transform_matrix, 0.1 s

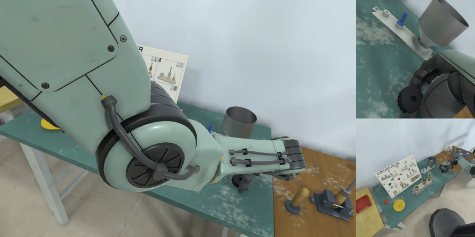R 551 -306 23, 0 0 -100, 99 13 0, 59, tips 19 17 149, 31 95 150, 8 95 150, -13 49 80. Camera 56 -210 545, 78 23 -58, 36 -93 11
matrix: -0.134 0.991 -0.004 0.551 0.991 0.134 -0.002 -0.306 -0.001 -0.004 -1.000 0.023; gripper: 0.059; thumb: 0.019 0.017 0.149; index: 0.031 0.095 0.150; middle: 0.008 0.095 0.150; ring: -0.013 0.049 0.080

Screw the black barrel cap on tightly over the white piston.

matrix: -0.134 0.991 -0.002 0.551 0.991 0.134 -0.002 -0.306 -0.002 -0.002 -1.000 0.021; gripper: 0.052; thumb: 0.019 0.021 0.149; index: 0.031 0.090 0.150; middle: 0.008 0.090 0.150; ring: -0.013 0.048 0.079
